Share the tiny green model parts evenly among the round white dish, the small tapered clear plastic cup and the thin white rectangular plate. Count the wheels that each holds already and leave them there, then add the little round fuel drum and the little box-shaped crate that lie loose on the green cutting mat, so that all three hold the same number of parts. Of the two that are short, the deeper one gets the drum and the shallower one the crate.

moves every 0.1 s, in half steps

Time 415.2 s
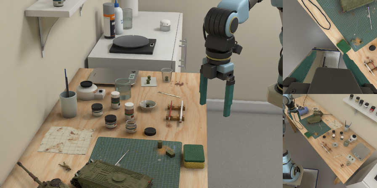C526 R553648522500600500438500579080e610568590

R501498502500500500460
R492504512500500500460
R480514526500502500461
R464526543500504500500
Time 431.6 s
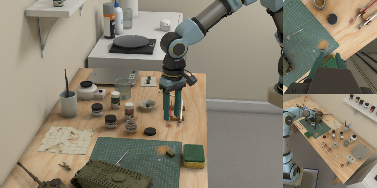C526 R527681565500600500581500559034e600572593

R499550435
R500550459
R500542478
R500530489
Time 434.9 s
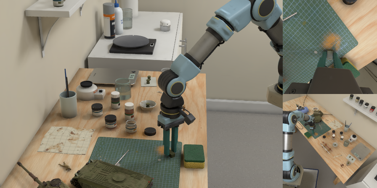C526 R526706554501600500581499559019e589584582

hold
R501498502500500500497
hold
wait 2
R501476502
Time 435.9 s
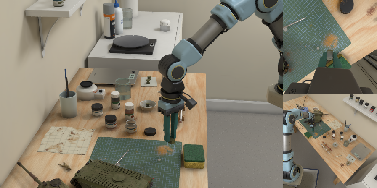C526 R525691557500600500576500564017e594578587

R488422564500476500500
R483446583500472500500
R478470598500470500500
R477488605502468499500
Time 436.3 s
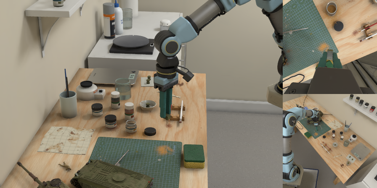C526 R522679571500600500564500577017e597572599

R477496605502466499500
R477498605500466500500
R477498605500468500500
R477500605503468501500
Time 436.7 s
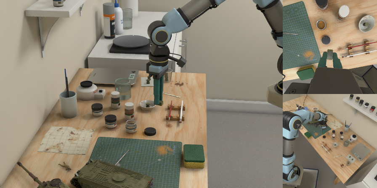C526 R516678597500600500540500592017e594571609

R477500605503468501500
R477502605500472500500
R476508603500474500500
R478526598501476502500
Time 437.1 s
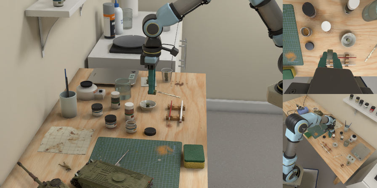C526 R511679617500600500522500598017e590572619

R482542586501480502500
R487552562
R491552541500496500500
R494542522
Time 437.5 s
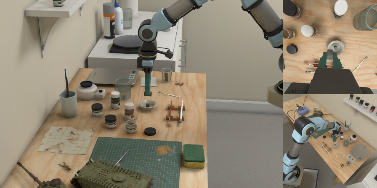C526 R507690634500600500510500600017e583577626

R497528512
R500514504
hold
hold
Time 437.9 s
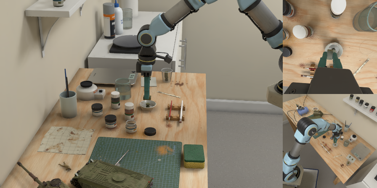C526 R507694636500600500510500600017e581579627

hold
hold
hold
R501498497
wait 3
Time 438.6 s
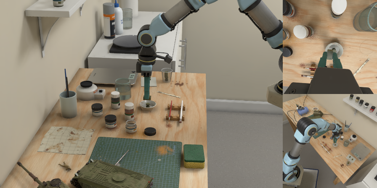C526 R507694635500600500510500600017e581579627

R502512499500502500500
R504524498
R503526497
R501518497
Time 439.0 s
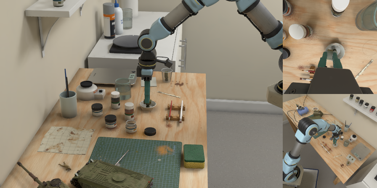C526 R507699635500600500510500599017e579580627

R500514500
R501512502
R501508502
R502506504
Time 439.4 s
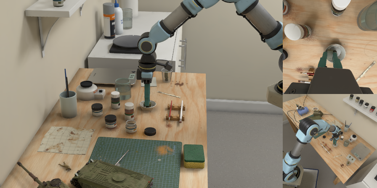C526 R507701635500600500511500599017e578581627

R502504506
R502502506
R502502506
R501502508
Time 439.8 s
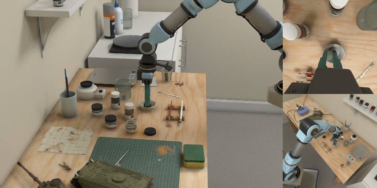C526 R508703636500600500510500599017e578582627

R501500508
R501498508
hold
hold
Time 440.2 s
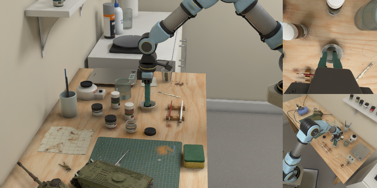C526 R508703638500600500510500599017e578582628

R502498499502500499500
hold
R500498500
R501498502500500500507
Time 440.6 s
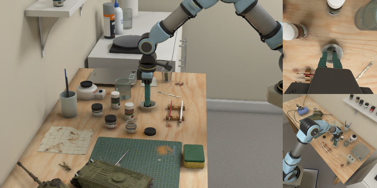C526 R508703637500600501510499599017e577582627

hold
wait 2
R500498500
hold
hold
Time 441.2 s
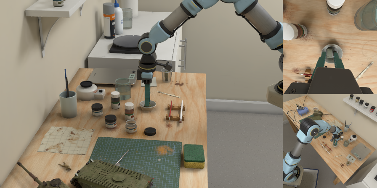C526 R508702638500600501510499599024e577582628

R502478499500500500510
R504456500
R511432500
R519420499
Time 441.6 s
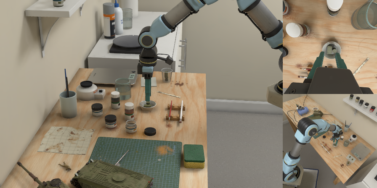C526 R509694637500600501510499599034e582578627

R527418497
R532428498
R532444498
R527460497
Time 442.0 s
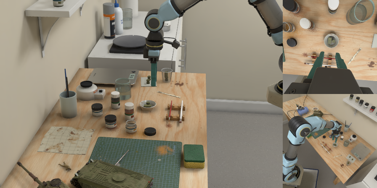C526 R515679637500600501510499599034e593570627

R516478497
hold
hold
hold
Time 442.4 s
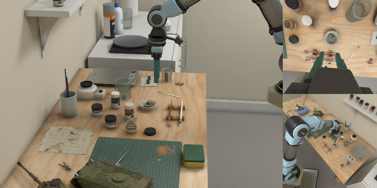C526 R516676637500600501510499599034e595569627

hold
hold
hold
hold
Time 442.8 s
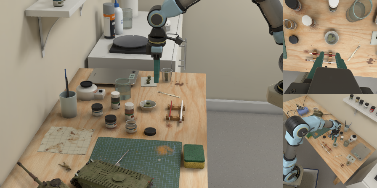C526 R516676637500600501510499599034e595569627

hold
hold
hold
hold
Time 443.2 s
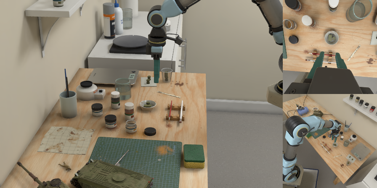C526 R516676637500600501510499599034e595569627

done
